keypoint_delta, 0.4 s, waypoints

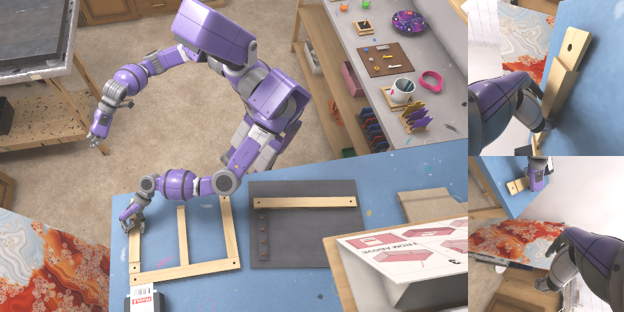R -599 1051 697, -71 71 -4, 6 0 -100, 32, tips 14 14 124, 15 79 125, 6 43 74, -10 40 66. L -435 1217 366, 11 71 -70, 99 0 15, 22, tips 15 -21 124, 15 -71 125, 6 -45 63, -10 -43 56. Base. Camera 1230, -4 87 50, 100 4 0

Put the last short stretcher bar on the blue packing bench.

R500500500500500504500500495t500500500i500500500m500501499r500500500 L506501471485500499516500503t503482496i502517495m500500500r500500500 B500500500
